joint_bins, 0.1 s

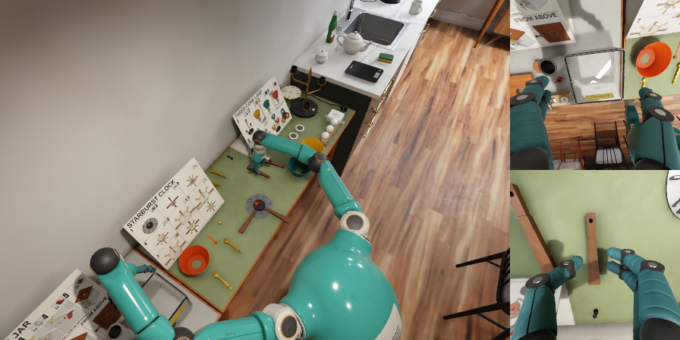R joints 114 59 -72 54 93 -93 -80, 672 -307 49, 0 1 -100, -19 98 1, 35, tips 0 -26 146, 12 25 147, -12 25 147. L joints 157 89 -104 64 -73 113 -84, 519 480 291, 0 0 -100, 0 -100 0, 126, tips 0 75 145, 12 -74 147, -12 -74 147. Torso joints 327. Base. Camera 34 411 1298, 41 -44 -80, -73 -68 0

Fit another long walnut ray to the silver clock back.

128 128 128 127 128 128 128 70 128 128 128 128 128 128 128 128 128 128 128 128 128 128 128 128 255 128 128 128 128 128 128 128 128 128 128 128 128 128
